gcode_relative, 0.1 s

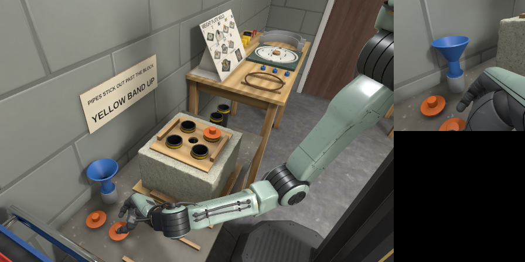R 628 376 54, 51 39 -77, 61 -79 0, 21, tips 20 28 149, 20 85 150, 8 52 89, -13 48 79. Base. Camera 242 674 800, 33 -71 -62, -89 -46 6

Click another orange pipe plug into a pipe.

G91 G1 X2.2 Y1.6 Z-7.7
